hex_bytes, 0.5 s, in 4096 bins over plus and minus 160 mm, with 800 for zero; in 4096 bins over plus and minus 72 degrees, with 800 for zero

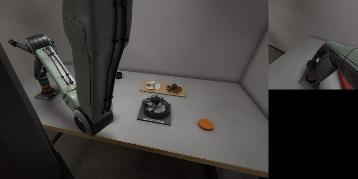R -484 321 643, -54 84 2, 5 0 100, 24, tips 19 26 149, 20 84 150, 8 54 76, -13 51 67. Base. Camera 1312, 1 54 84, 100 -1 0

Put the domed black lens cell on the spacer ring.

8118017E98078017F4B977FF72081C7E78E081F8007F981A8007FF810800800800
